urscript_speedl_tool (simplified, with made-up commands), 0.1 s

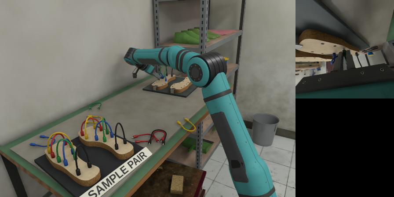R 39 424 1327, 64 69 33, -45 -1 89, 11. Camera 490, -2 39 92, 100 6 0

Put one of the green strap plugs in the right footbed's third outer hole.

speedl(in_tool([0.019, -0.001, 0.023, 0.00, 0.00, 0.00]), a=5)
rq_move(253)
